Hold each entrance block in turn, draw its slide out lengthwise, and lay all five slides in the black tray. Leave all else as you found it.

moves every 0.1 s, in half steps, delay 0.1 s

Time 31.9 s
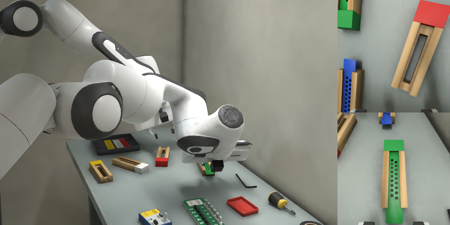C517 R533635555491574566599500514039e454559449 L499633609528594482406523475056e389526578

R499500502 L599510441484510509500
L594512442482510515500
L578512453481510519500
L561512464481510517500
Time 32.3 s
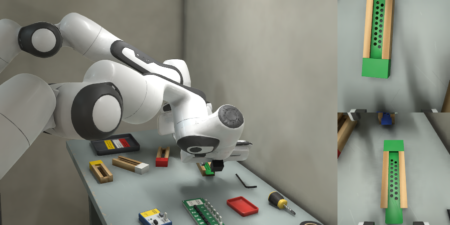C517 R533635556491574566599500514039e454559449 L520635596517594469403511480056e402542579

L539510478485508512500
L522510486490504509500
hold
hold
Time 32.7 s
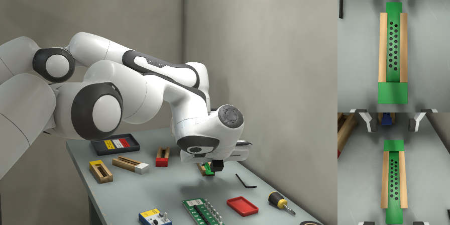C517 R533635556491574566599500514039e454559449 L528637591506592460401500485056e412563579

hold
hold
hold
R500500500 L502500501
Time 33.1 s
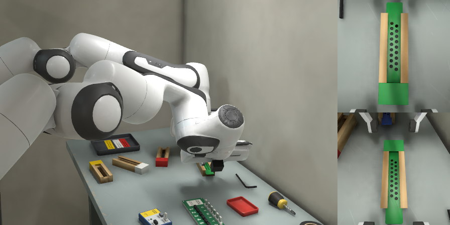C517 R533635556491574566599500514039e454559449 L528637591506592460401500485056e412563579

R499506502 L501506496
R500518506 L501518492
R499528508e499526510 L502528488
R500536506 L502534488
